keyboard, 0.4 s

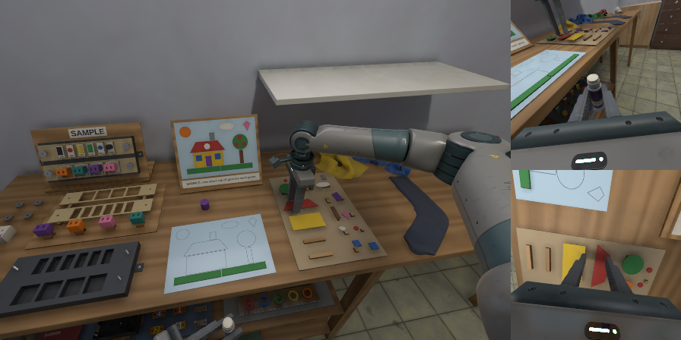R 131 562 510, -1 100 -1, -17 1 99, 47. L -56 631 174, 70 42 58, 64 0 -77, 27. Base. Head -12 39. Camera 1406, 0 63 78, 100 0 0

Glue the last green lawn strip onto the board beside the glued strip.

R> d15 f1 w13 L> x26
